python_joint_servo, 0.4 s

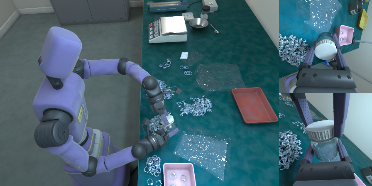R joints 23 11 -13 96 -116 26 -88, 504 -48 93, 82 57 -1, 43 -61 67, 57. L joints 80 26 -65 91 70 -64 -118, 480 -21 133, 38 -55 -74, -8 -82 57, 55. Torso joints 247. Camera 434 -489 881, -8 64 -77, 100 3 -8
right.servo_j([0.403, 0.184, -0.233, 1.682, -2.031, 0.460, -1.545])
right.gripper.move(0.057)
left.servo_j([1.398, 0.461, -1.140, 1.592, 1.223, -1.112, -2.065])
left.gripper.move(0.055)
torso.move(0.247)

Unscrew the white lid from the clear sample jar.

right.servo_j([0.401, 0.186, -0.234, 1.686, -2.029, 0.461, -1.546])
right.gripper.move(0.047)
left.servo_j([1.395, 0.462, -1.132, 1.595, 1.219, -1.117, -2.008])
left.gripper.move(0.046)
